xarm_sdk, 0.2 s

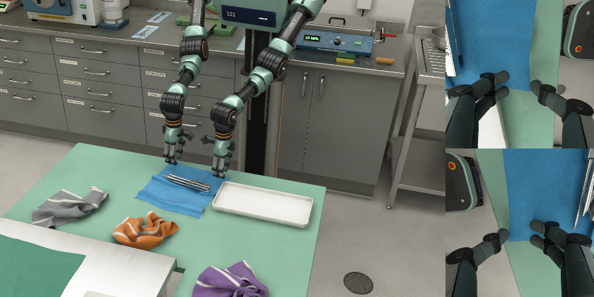R 598 -94 883, 0 0 -100, 100 -2 0, 27, tips 0 -23 145, 12 21 147, -12 21 147. L 601 102 883, 0 0 -100, -100 2 0, 27, tips 0 22 145, 12 -22 147, -12 -22 147. Base. Camera 1869 644 1884, -77 -33 -55, -40 92 1
right.set_servo_cartesian([598.0, -93.5, 882.8, -179.8, 0.2, 88.8])
right.set_gripper_position(181)
right.move_thumb(0.0, -22.6, 145.4)
right.move_index(11.5, 21.4, 146.8)
right.move_middle(-11.5, 21.4, 146.9)
left.set_servo_cartesian([601.4, 102.1, 882.8, 179.9, 0.1, -90.9])
left.set_gripper_position(182)
left.move_thumb(0.0, 22.3, 145.5)
left.move_index(11.5, -21.8, 147.0)
left.move_middle(-11.5, -21.9, 147.1)
base.move(0.0, 0.0, 0.0)

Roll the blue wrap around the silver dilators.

right.set_servo_cartesian([597.6, -91.5, 881.9, -179.8, 0.1, 88.8])
right.set_gripper_position(184)
right.move_thumb(0.0, -22.9, 145.5)
right.move_index(11.5, 21.9, 147.2)
right.move_middle(-11.5, 21.5, 147.0)
left.set_servo_cartesian([601.6, 101.3, 882.3, 179.9, 0.0, -91.0])
left.move_thumb(0.0, 22.6, 145.6)
left.move_index(11.5, -21.7, 147.1)
left.move_middle(-11.5, -21.7, 147.2)
